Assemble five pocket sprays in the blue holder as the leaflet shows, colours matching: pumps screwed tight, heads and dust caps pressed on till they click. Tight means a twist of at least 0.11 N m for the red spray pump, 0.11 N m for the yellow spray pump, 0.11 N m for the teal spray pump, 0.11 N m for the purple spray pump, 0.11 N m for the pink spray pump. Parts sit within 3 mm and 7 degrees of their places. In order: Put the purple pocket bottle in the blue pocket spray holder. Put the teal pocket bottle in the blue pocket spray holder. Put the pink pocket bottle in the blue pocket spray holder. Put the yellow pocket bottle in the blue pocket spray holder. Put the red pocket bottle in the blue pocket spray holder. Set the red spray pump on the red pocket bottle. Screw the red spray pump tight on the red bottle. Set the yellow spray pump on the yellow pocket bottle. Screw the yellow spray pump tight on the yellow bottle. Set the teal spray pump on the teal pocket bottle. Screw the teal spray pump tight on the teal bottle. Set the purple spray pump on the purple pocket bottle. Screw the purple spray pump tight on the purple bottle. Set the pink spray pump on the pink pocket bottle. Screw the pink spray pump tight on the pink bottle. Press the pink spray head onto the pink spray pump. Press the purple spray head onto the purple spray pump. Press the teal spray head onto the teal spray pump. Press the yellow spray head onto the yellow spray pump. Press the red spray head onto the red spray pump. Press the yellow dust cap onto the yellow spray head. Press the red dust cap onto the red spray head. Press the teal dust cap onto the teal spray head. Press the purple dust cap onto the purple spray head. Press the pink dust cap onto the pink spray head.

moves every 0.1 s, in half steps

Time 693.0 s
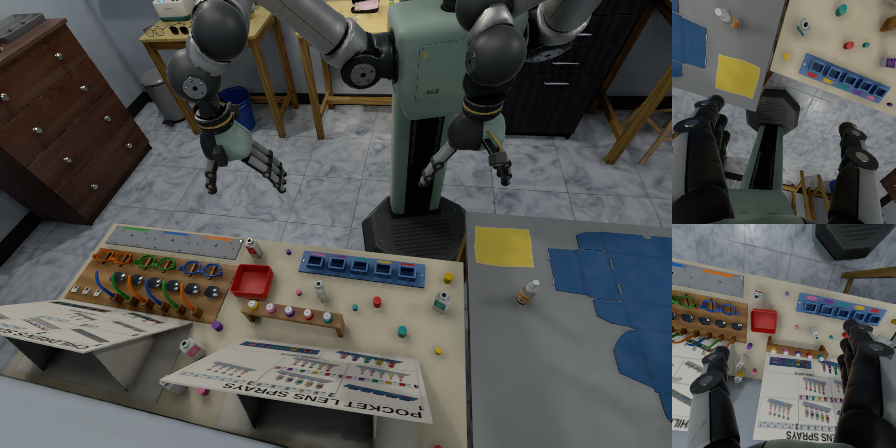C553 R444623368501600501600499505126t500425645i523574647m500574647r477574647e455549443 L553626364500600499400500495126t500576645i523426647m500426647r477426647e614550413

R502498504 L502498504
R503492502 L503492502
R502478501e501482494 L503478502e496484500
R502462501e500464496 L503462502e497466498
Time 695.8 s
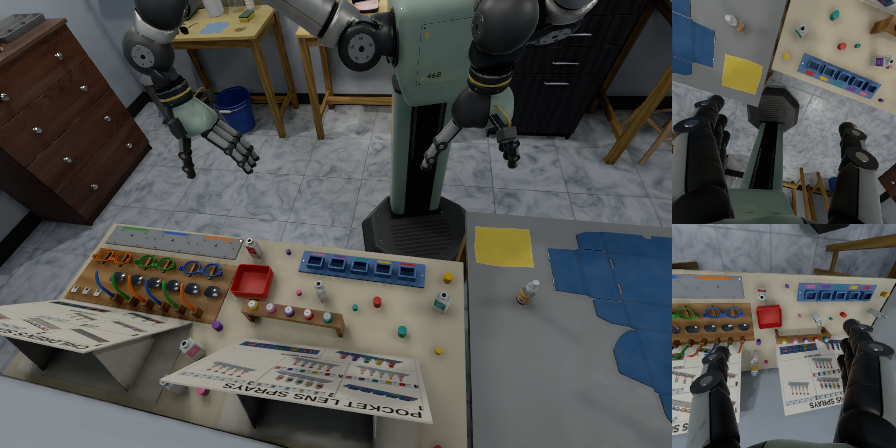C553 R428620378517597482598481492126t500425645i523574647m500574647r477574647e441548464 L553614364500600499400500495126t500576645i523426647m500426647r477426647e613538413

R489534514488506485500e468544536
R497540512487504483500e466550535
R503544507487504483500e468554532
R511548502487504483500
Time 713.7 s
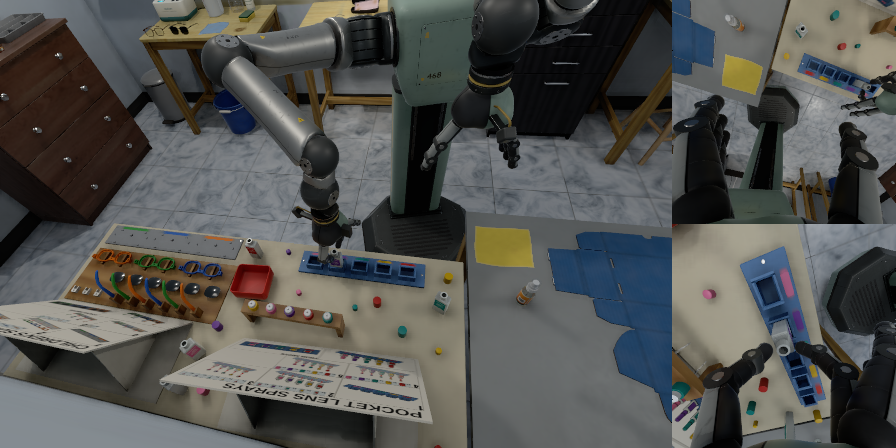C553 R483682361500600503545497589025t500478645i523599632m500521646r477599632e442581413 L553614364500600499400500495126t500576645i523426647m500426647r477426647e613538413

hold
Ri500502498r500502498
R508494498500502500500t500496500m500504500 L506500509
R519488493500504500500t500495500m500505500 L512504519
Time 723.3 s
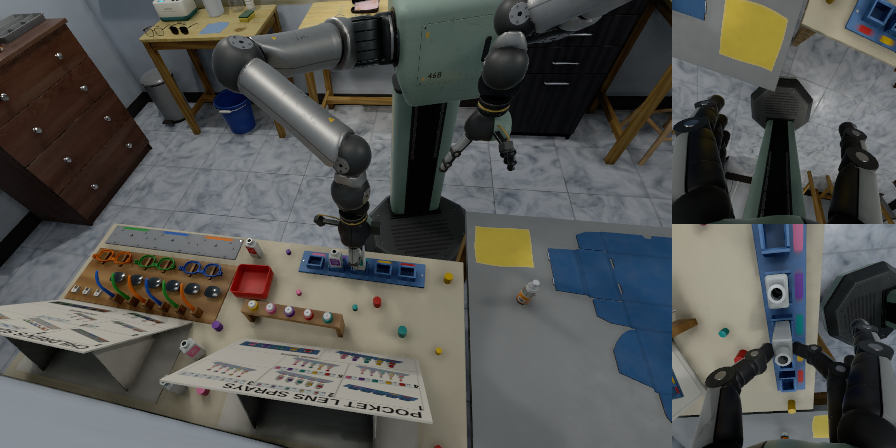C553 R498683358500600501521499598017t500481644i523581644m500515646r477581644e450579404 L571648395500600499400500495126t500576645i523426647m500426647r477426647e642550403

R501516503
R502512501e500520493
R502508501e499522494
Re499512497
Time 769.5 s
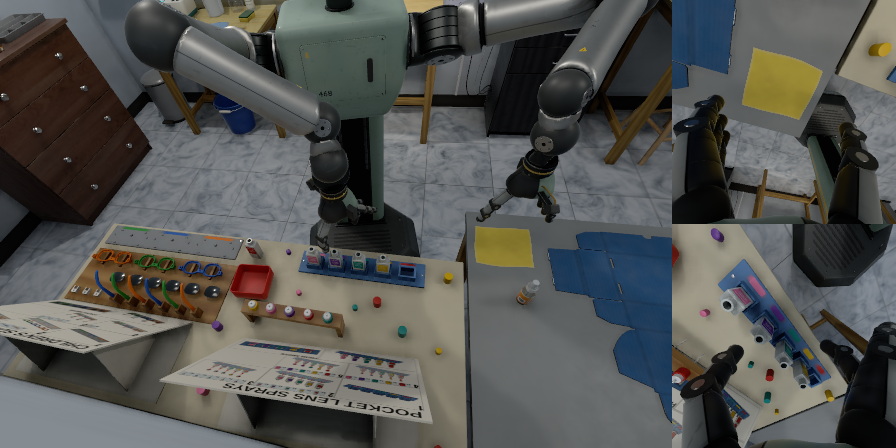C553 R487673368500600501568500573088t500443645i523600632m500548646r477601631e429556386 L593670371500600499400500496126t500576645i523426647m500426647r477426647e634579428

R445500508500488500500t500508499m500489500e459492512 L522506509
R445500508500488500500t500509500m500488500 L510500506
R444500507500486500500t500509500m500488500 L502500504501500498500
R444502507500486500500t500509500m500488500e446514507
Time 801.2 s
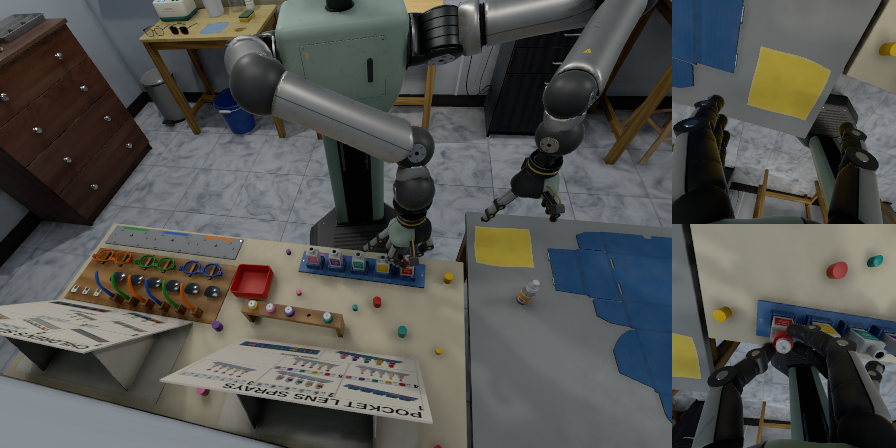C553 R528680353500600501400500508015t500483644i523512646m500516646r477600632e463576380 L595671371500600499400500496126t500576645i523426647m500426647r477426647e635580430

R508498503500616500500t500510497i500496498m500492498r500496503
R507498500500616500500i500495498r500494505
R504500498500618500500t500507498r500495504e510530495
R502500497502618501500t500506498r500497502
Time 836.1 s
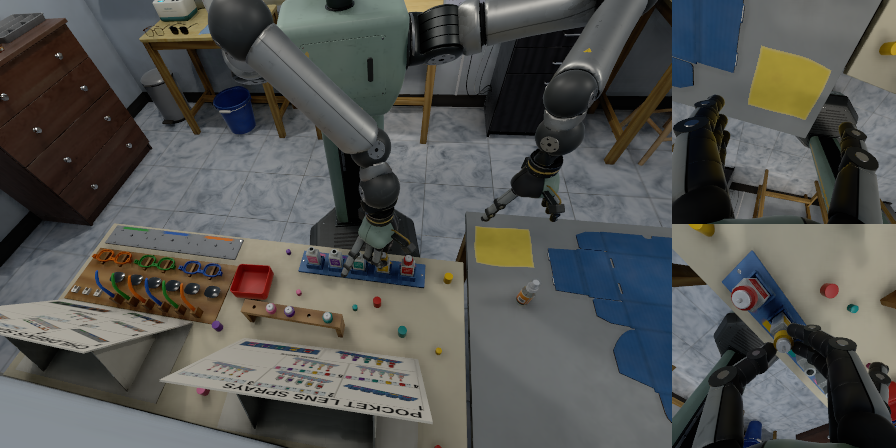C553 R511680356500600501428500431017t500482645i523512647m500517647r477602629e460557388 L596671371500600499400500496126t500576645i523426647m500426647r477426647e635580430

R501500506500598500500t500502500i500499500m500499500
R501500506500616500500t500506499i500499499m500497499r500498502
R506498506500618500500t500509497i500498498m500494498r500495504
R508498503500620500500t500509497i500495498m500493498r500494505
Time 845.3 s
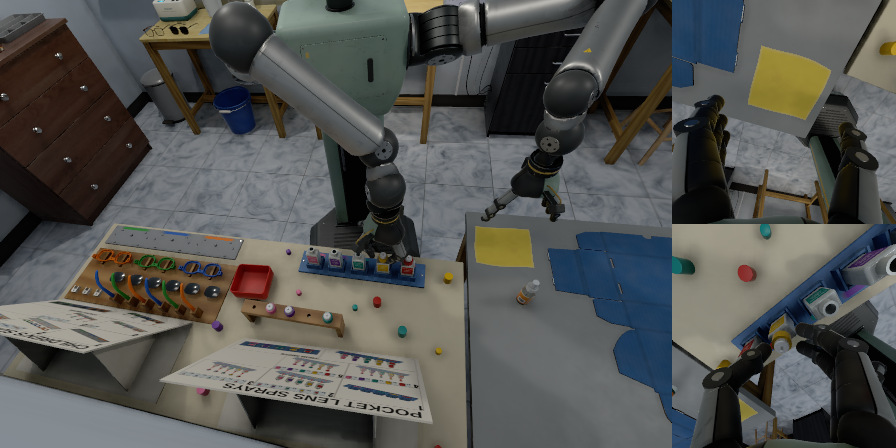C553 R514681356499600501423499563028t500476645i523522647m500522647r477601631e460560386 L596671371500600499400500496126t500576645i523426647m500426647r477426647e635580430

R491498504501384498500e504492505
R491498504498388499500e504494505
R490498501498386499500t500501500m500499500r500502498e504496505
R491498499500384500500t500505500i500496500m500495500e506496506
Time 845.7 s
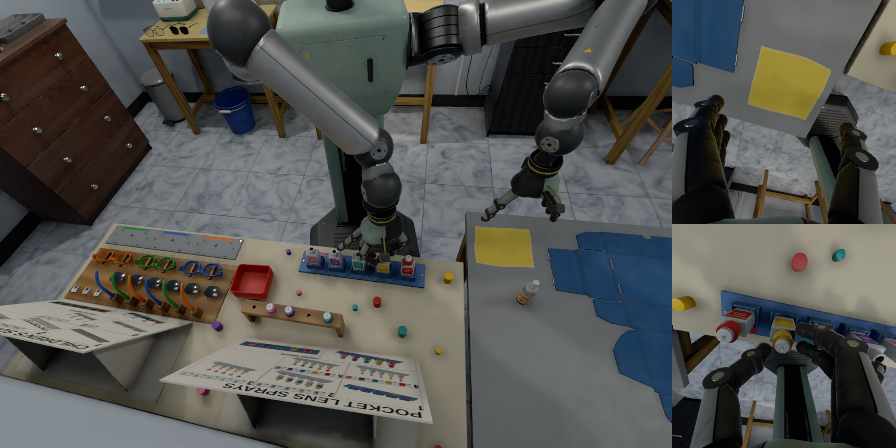C553 R512681356500600501402500482028t500476645i523522647m500522647r477601631e460558387 L596671371500600499400500496126t500576645i523426647m500426647r477426647e635580430

R490498496500388500500t500506500i500495500m500494500e502500501
R494500499500414500500t500506500m500494500e503500499
R496500500500458500500t500506500i500495500m500494500
Rt500506500i500495500m500494500
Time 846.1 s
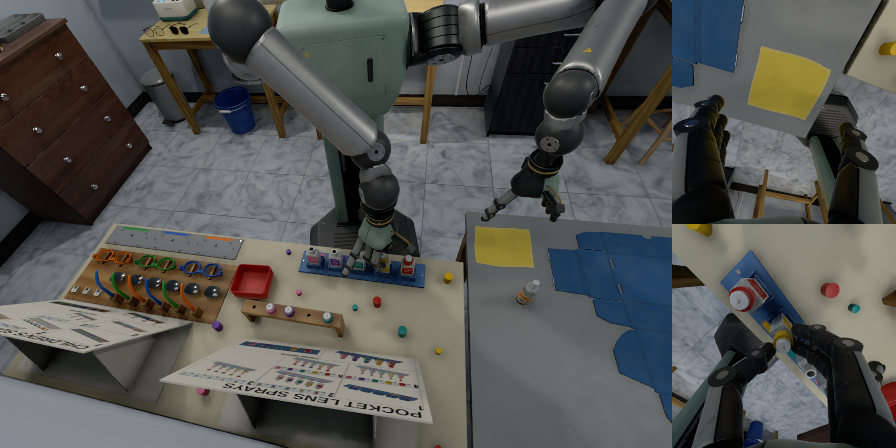C553 R511681355500600501430500429016t500482645i523517647m500516647r477600631e460558388 L596671371500600499400500496126t500576645i523426647m500426647r477426647e635580430

Rt500501499i500495500m500499499
Rt500500499i500495500
R500498504500526500500i500495500e481522481
R503498507500572500500i500495500e458548462
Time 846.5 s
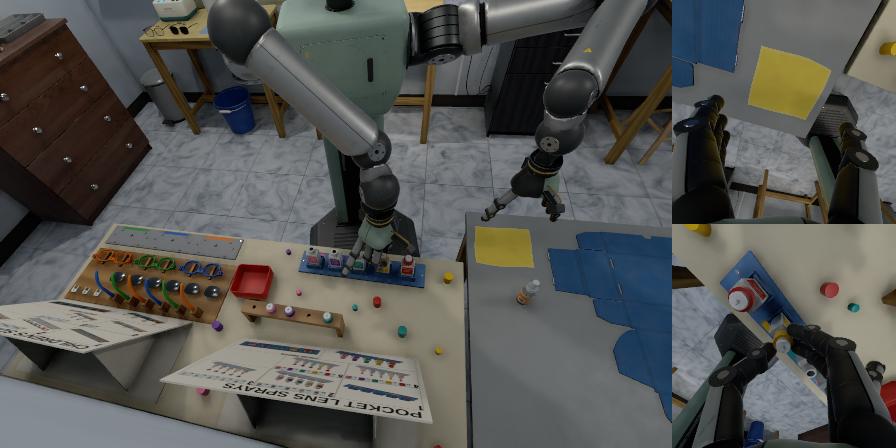C553 R511681356499600501425500434016t500482645i523512647m500516647r477600631e459559387 L596671372500600499400500496126t500576645i523426647m500426647r477426647e635580430

R504500505500604500500t500504499i500499499m500497499r500502498
R504500505500616500500t500508497i500498498m500495498r500499500
R505498503500616500500t500511497i500496498m500493498r500496503
R506498501500618500500t500509497i500495498r500494505
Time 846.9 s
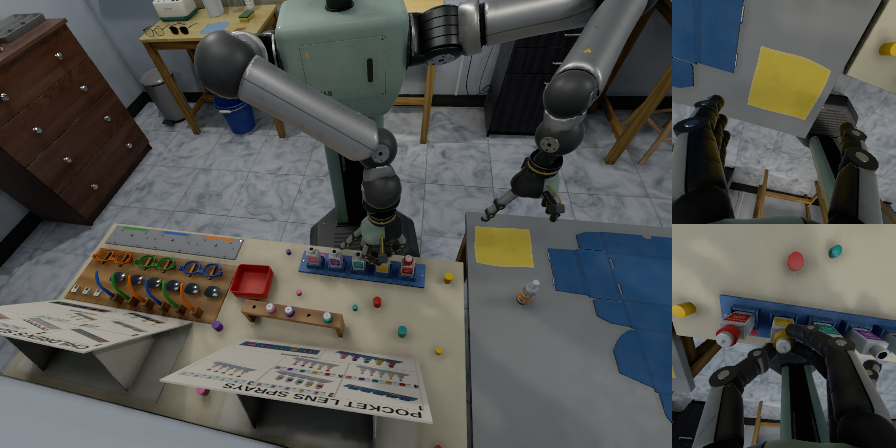C553 R513681356500600501400500509013t500484645i523511646m500515646r477596635e452568380 L595671371500600499400500496126t500576645i523426647m500426647r477426647e635580430

R506498501499618502500m500493498r500495504
R506500499499616502500r500497502
R505500496500616500500i500494498r500497502
R503498495500616500500e499530490
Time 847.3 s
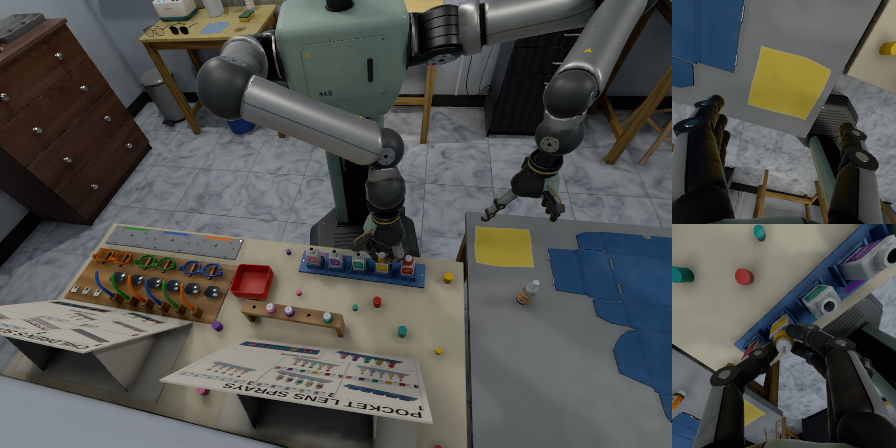C553 R514681356500600501443499582013t500485645i523511646m500515646r477590639e450577377 L596671371500600499400500496126t500576645i523426647m500426647r477426647e635580430

R503498495500618500500r500497502e503520495
R500498496500618500500
R499500494500614500500
R497500493500616500500e503518495
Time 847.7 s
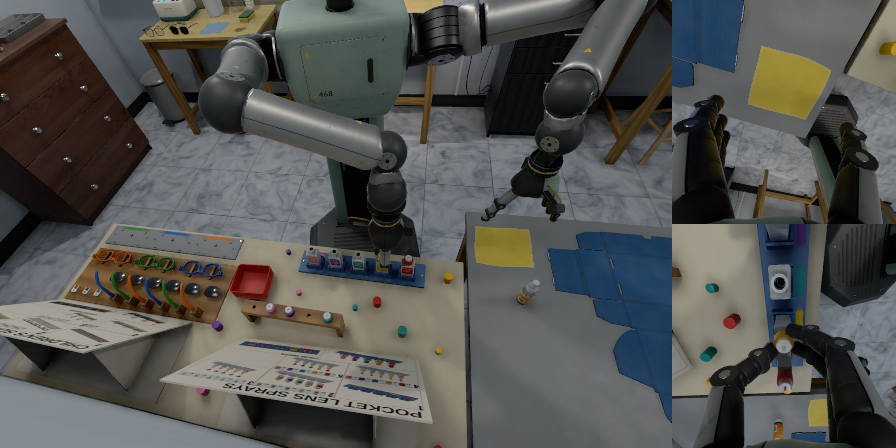C553 R515681354500600501527499596012t500485645i523511646m500515646r477588641e449582375 L596671371500600499400500496126t500576645i523426647m500426647r477426647e635580430

R494498494499616502500e501506498
R493498496499618502500e498504499
R492498497500618500500e500500500
R490498496500614500500e500500500
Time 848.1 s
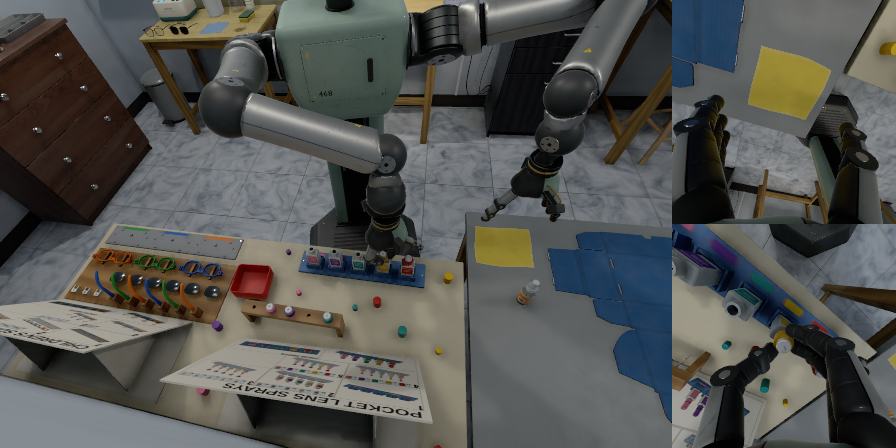C553 R514681353500600501591500541012t500485645i523511646m500515646r477588641e448583375 L596671371500600499400500496126t500576645i523426647m500426647r477426647e635580430

R489498498500616500500e496500500
R490498501500616500500e494504499
R492498502500590500500t500503499i500497499m500496499e497496501
R495500504500540500500t500501500i500499500m500499500
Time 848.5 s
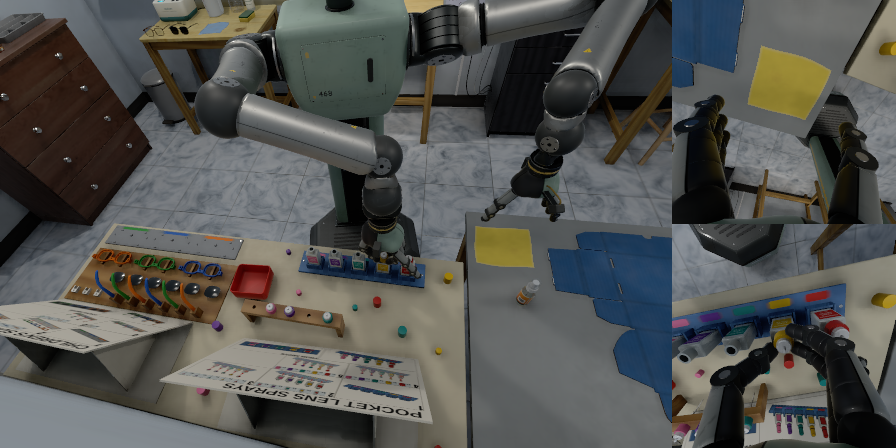C553 R512681352500600501593500464013t500485645i523511646m500515646r477588641e447582375 L596671371500600499400500496126t500576645i523426647m500426647r477426647e635580430

R501498503499482502500t500499500i500501500m500501500
R503498502500428500500i500501500
R506498501498396499500t500499500i500501500m500501500e520472510
R507498504498384499500i500501500m500501500
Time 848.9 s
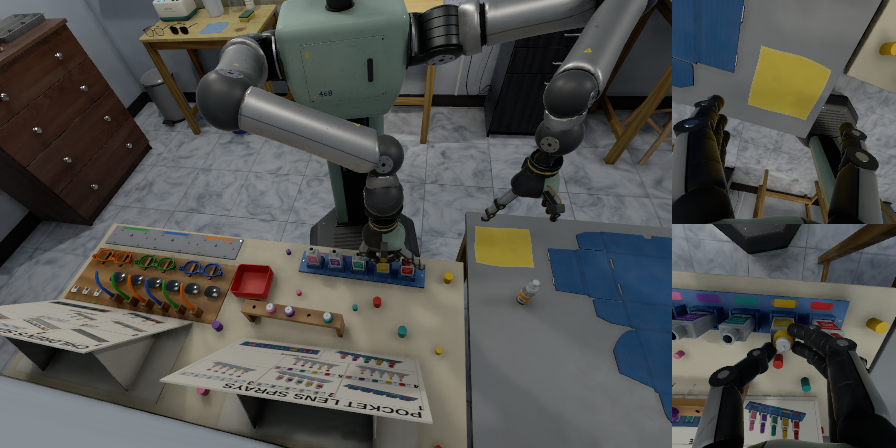C553 R513681352500600501600500505016t500482645i523513647m500516647r477588641e449579376 L596671371500600499400500496126t500576645i523426647m500426647r477426647e635580430

R507498507500380500500t500495499i500505499m500505499r500501499
R505498508500382500500t500493499i500509499m500506500r500508495e525468516
R504498509500380500500t500495500i500507500r500509493e524464518
R501498510500380500500t500498500m500502500r500510492e522466518
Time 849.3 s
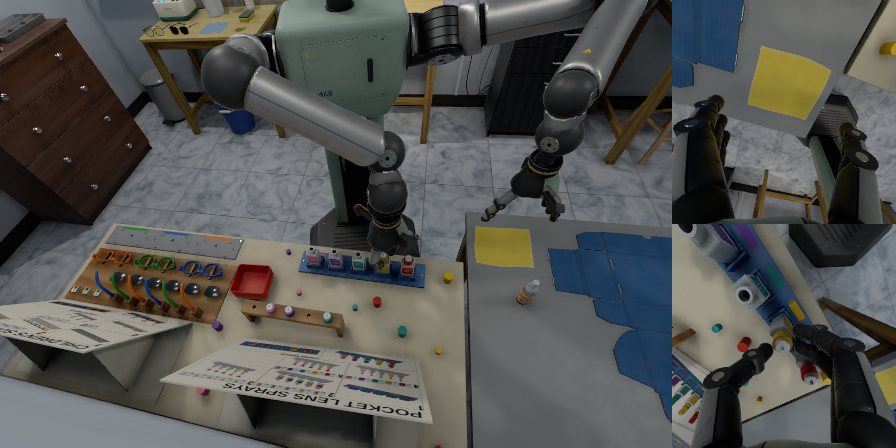C553 R515681353499600501559500581026t500477645i523520646m500521646r477593637e454571379 L596671371500600499400500496126t500576645i523426647m500426647r477426647e635580430

R500498507501406498500r500509493e519476514
R499498506501456498500m500499500
Rr500504497
hold
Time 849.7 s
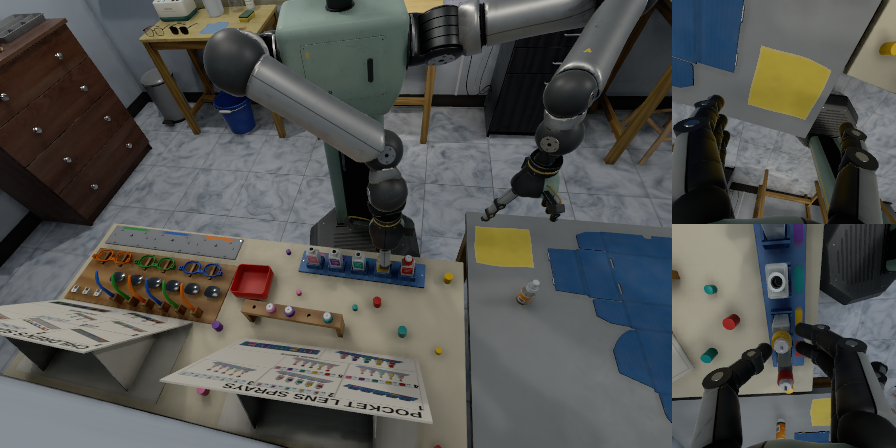C553 R515681354500600501519499598027t500477645i523521647m500521646r477602630e456567382 L596671371500600499400500496126t500576645i523426647m500426647r477426647e635580430

hold
hold
R497498501500502500500t500505499i500495499m500496499r500499500
Rt500501500i500499500m500499500r500500499
Rt500504500i500496500m500496500r500501499
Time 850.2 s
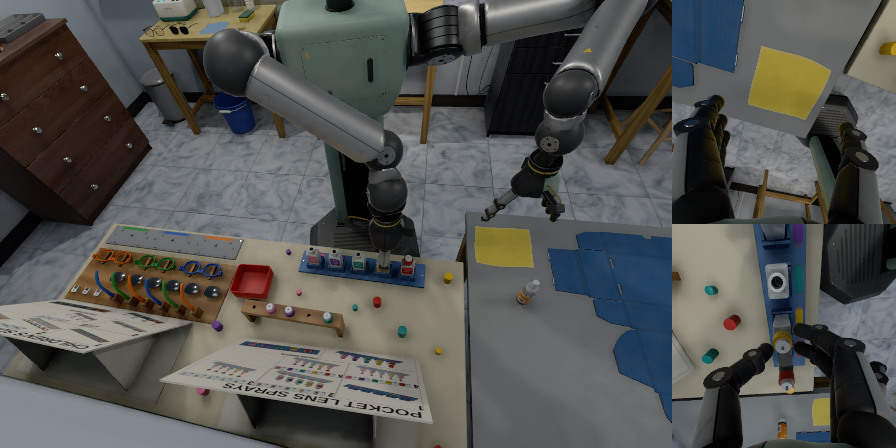C553 R515681354500600501520499598023t500479644i523519646m500519646r477601630e456568381 L596671371500600499400500496126t500576645i523426647m500426647r477426647e635580430

Rt500504500i500496500m500496500
Ri500495500m500496500
Rt500504500i500495500m500496500
Rt500499500i500495500m500501500
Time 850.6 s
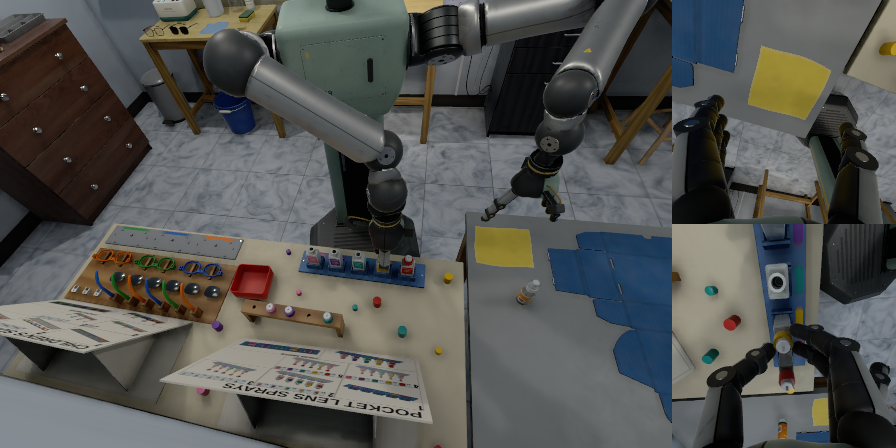C553 R515681354500600501521499598017t500482645i523514646m500516647r477603629e456568381 L596671371500600499400500496126t500576645i523426647m500426647r477426647e635580430

Ri500495500m500501500
Ri500495500
Ri500495500
Rt500506498i500496498m500495498r500499501
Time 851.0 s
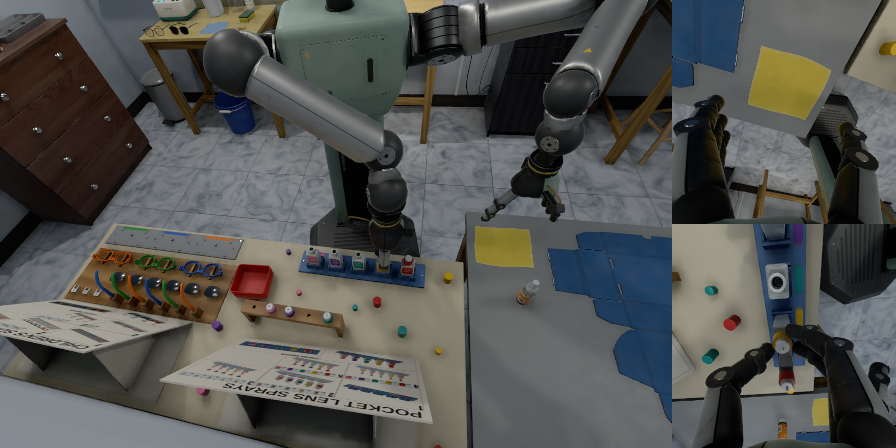C553 R515681354500600501521499598019t500480645i523510647m500517647r477603629e456568381 L596671371500600499400500496126t500576645i523426647m500426647r477426647e635580430

Rt500518493i500488494m500486495r500495504
R499498502498506499500t500521491i500487493m500485494r500494505
R498498499500538500500t500518492i500487494r500494505
R497498498500572500500t500520491i500485493m500484494r500494505
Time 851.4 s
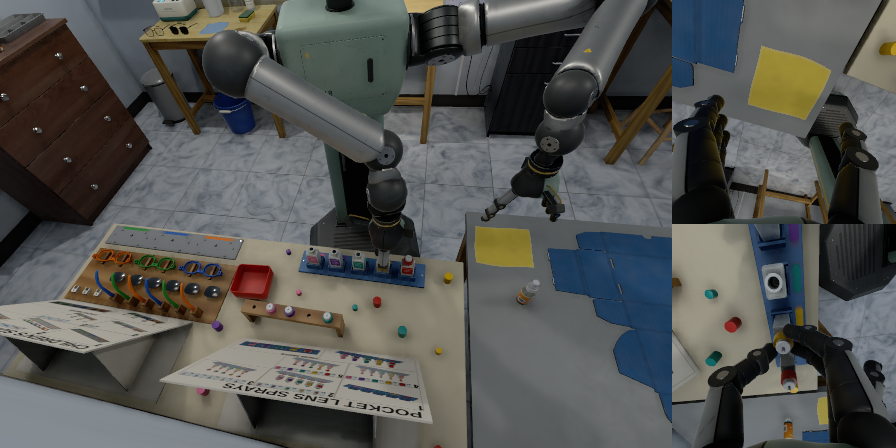C553 R515681354500600501532499595013t500484644i523508646m500514646r477598633e455569381 L596671371500600499400500496126t500576645i523426647m500426647r477426647e635580430

R496500495500590500500t500521490i500484492m500483493r500494505
R493500496500592500500t500523488i500481490m500481491r500493505
R493498496500594500500t500526486i500479489m500478490r500493505e489526488
R492498497500588500500t500527485i500478488m500477489r500496503e494520491
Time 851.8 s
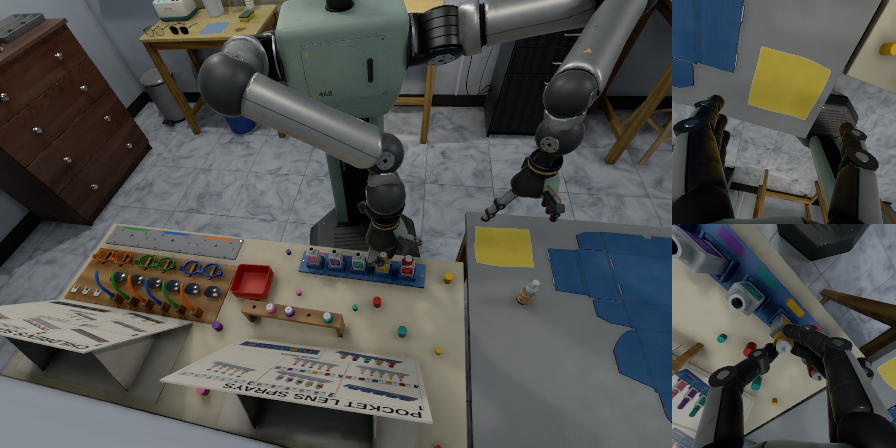C553 R514681352500600501584499554011t500485643i523508646m500514645r477590639e451575378 L596671371500600499400500496126t500576645i523426647m500426647r477426647e635580430

R494498501500554500500r500496502e499514494
R498496503500518500500r500499500
R499498502500504500500
Ri500480489r500496502
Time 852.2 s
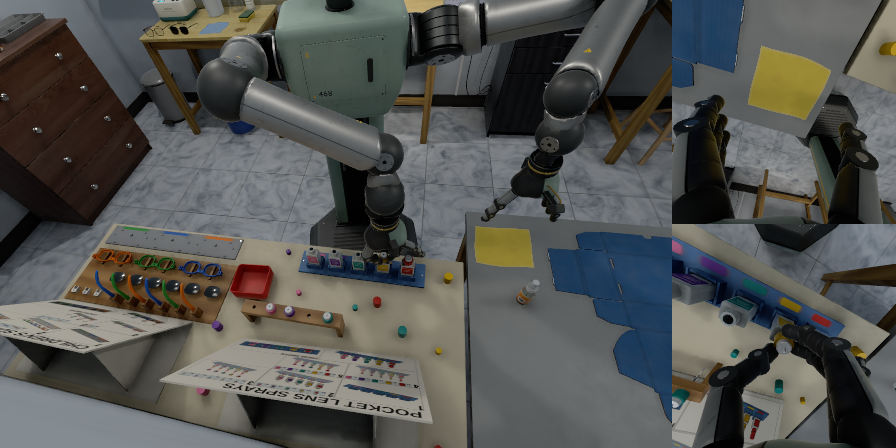C553 R514681352500600501595499532011t500485643i523506645m500514645r477587641e450576377 L596671371500600499400500496126t500576645i523426647m500426647r477426647e635580430

Rt500520490i500485492m500482492r500496502
Rt500507497i500495498m500494498r500499501
Rt500499500i500501500m500500501r500502499
Rm500501500
Rt500499500
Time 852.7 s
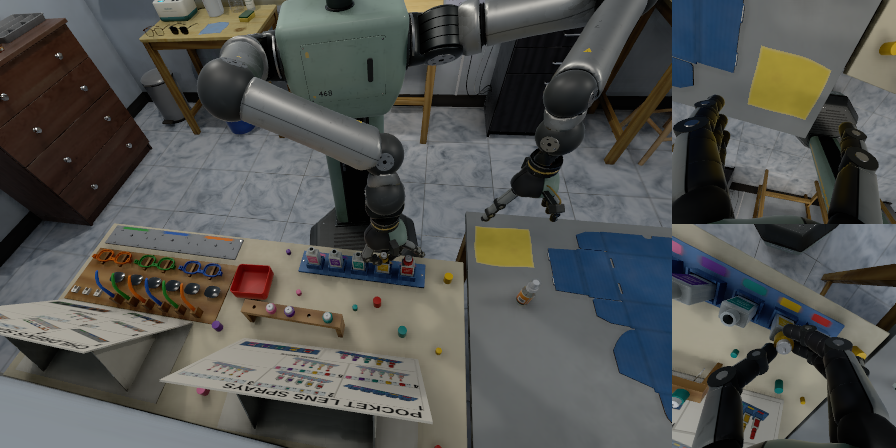C553 R514681352500600501595500532015t500484644i523508646m500516646r477586642e450576377 L596671371500600499400500496126t500576645i523426647m500426647r477426647e635580430

R497498501i500501500m500500499
Rt500498500i500503500m500502500
Rt500494500i500509500m500505500r500506496
Rt500492501i500515501m500506500r500511493
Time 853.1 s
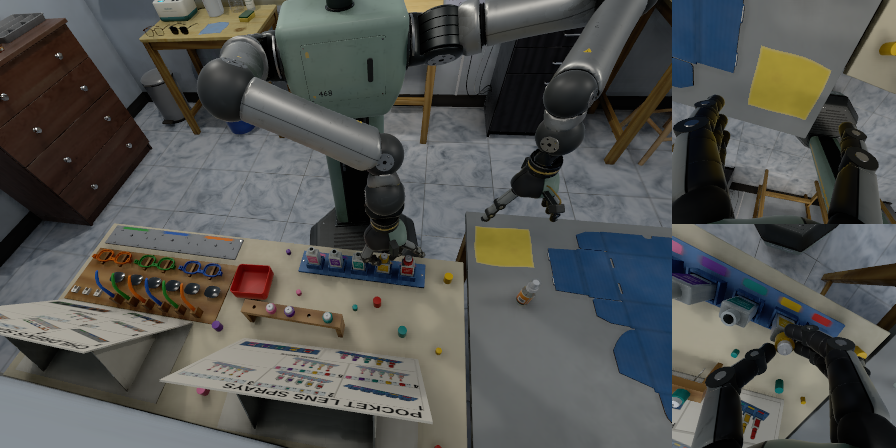C553 R514681352500600501595500532021t500481644i523511646m500519646r477587641e450576377 L596671371500600499400500496126t500576645i523426647m500426647r477426647e635580430

Rt500494501m500504500r500512491
Rt500498501i500506501m500501501r500510492
Ri500501500m500499500
Rt500501500r500504496
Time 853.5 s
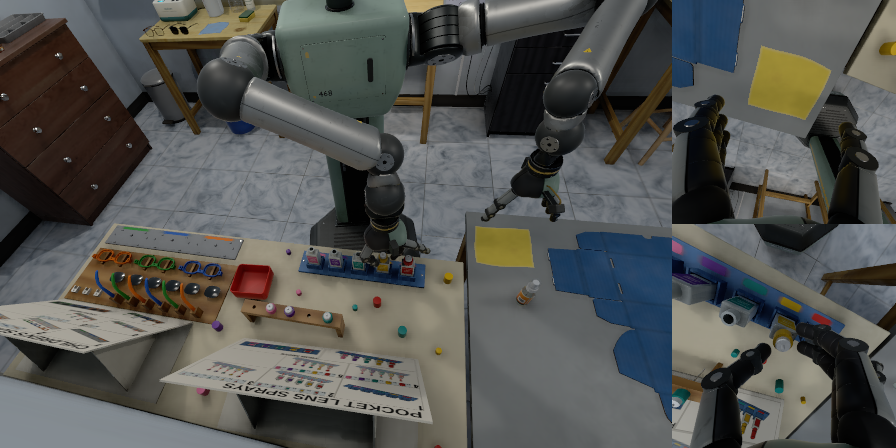C553 R514681352500600501595500531029t500476645i523522647m500523647r477600631e450576377 L596671371500600499400500496126t500576645i523426647m500426647r477426647e635580430

Rm500499500
Rr500502499
R498496503t500499500i500501500m500501500
R498484503
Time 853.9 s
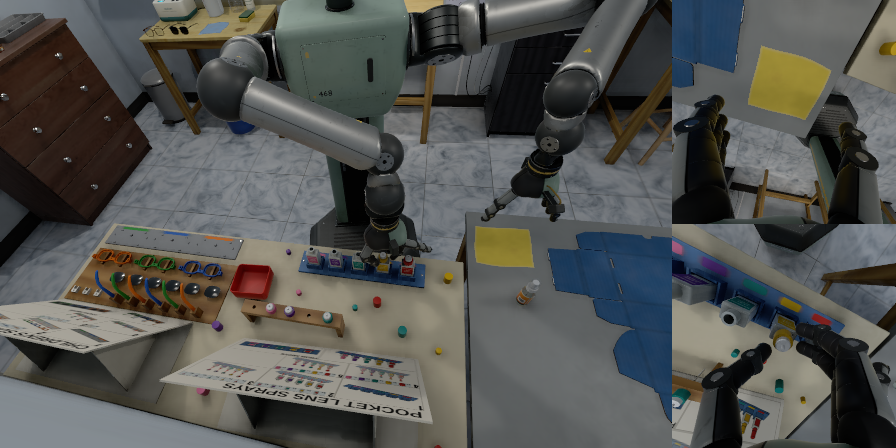C553 R514681352500600501595500531029t500476645i523522647m500522647r477603629e450576377 L596671371500600499400500496126t500576645i523426647m500426647r477426647e635580430

R497468501
R489444491
R478428482500498500500
R461436464500484500500
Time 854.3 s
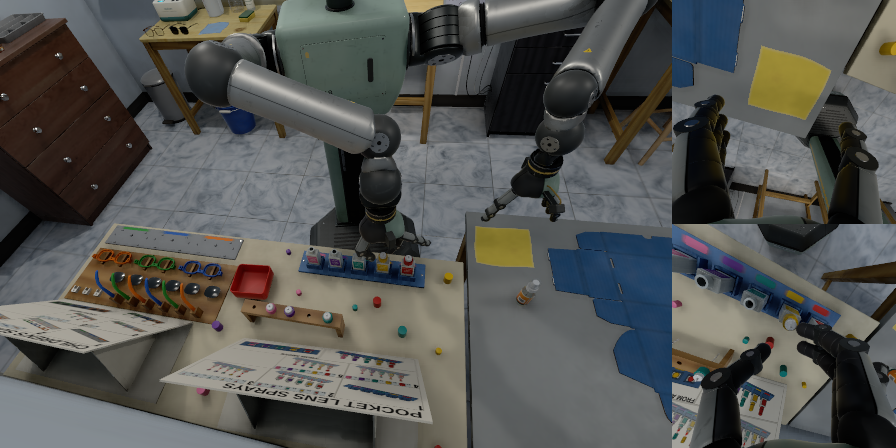C553 R512670350500600501595500532030t500475645i523523647m500523646r477603629e447570379 L596671371500600499400500496126t500576645i523426647m500426647r477426647e635580430

R446454447500470500500
R436476436500456500500
R438494437500446500500
R438508437500440500500e498494503
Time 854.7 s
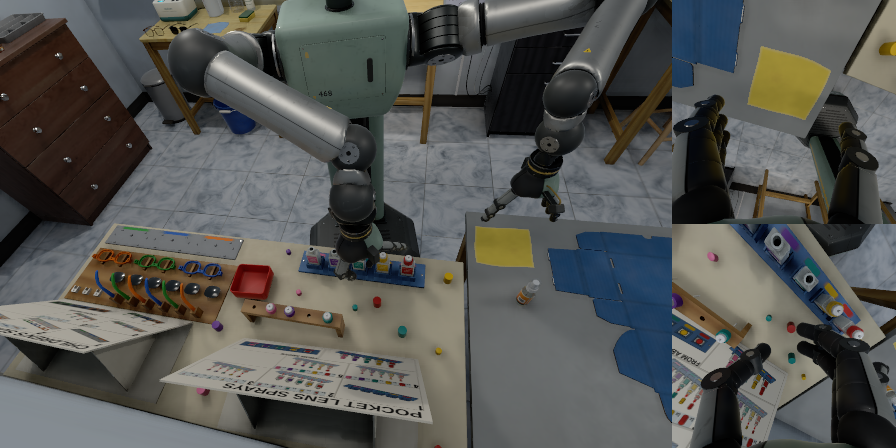C553 R498665335500600501577499564030t500475645i523523647m500523646r477603629e443565381 L595671371500600499400500496126t500576645i523426647m500426647r477426647e635580430

R438518440500438500500e501504498
R441524444497442501500e496524488
R442530445497450501500e489544479
R450532452500466500500e492552479
